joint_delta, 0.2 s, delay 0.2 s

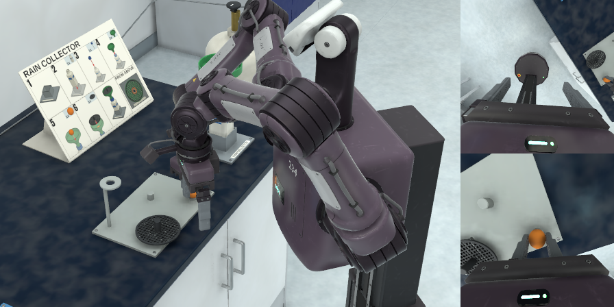R joints 48 111 -96 108 -42 0 151, 195 -551 36, 0 0 -100, -90 -44 0, 34. L joints 153 6 -107 115 -48 51 -150, 302 -60 380, 0 0 -100, 0 -100 0, 110. Torso joints 804. Base. Camera 572 1089 1319, -23 -79 -57, -96 29 -1

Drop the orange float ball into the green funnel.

R506575560541436535487498 L500501501501500500501500 B500500500
